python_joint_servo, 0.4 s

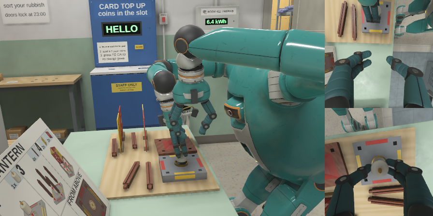R joints 115 19 -73 86 100 -90 7, 377 129 83, -21 2 -98, 9 100 1, 30, tips 0 -23 145, 12 23 146, -12 24 146. L joints 114 106 -71 123 -56 88 -136, 373 292 211, -7 -23 -97, -100 3 6, 34, tips 0 26 146, 12 -25 146, -12 -25 146. Torso joints 387. Base. Camera 512 952 464, -9 -96 -27, -99 10 -3
right.servo_j([2.010, 0.335, -1.266, 1.508, 1.752, -1.574, 0.120])
right.gripper.move(0.030)
right.move_thumb(0.000, -0.023, 0.145)
right.move_index(0.012, 0.023, 0.146)
right.move_middle(-0.012, 0.024, 0.146)
left.servo_j([1.997, 1.855, -1.231, 2.150, -0.976, 1.539, -2.370])
left.gripper.move(0.034)
left.move_thumb(0.000, 0.026, 0.146)
left.move_index(0.012, -0.025, 0.146)
left.move_middle(-0.012, -0.025, 0.146)
torso.move(0.387)
base.move(0.000, 0.000, 0.000)

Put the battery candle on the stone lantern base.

right.servo_j([2.004, 0.343, -1.272, 1.531, 1.730, -1.555, 0.140])
right.gripper.move(0.015)
right.move_thumb(0.000, -0.011, 0.141)
right.move_index(0.012, 0.014, 0.144)
right.move_middle(-0.012, 0.015, 0.144)
left.move_thumb(0.000, 0.026, 0.145)
